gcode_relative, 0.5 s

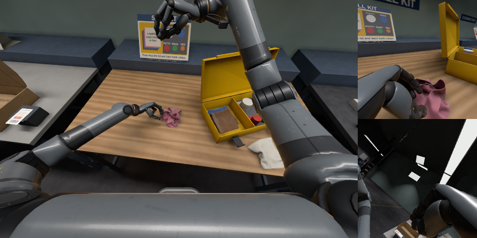R 574 60 494, -23 70 -68, -21 64 74, 0, tips 14 38 123, 24 48 124, 6 50 124, -13 41 62. L 555 116 75, -17 -65 -74, -93 35 -9, 24, tips 17 -27 124, 25 -67 125, 6 -67 125, -13 -40 67. Base. Head 0 55. Camera 122 0 655, 57 0 -82, 0 -100 0

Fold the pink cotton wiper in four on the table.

T2 G91 G1 X4.8 Y-2.4 Z16.2 A3.2 B-9.6 C-7.2 S24.1
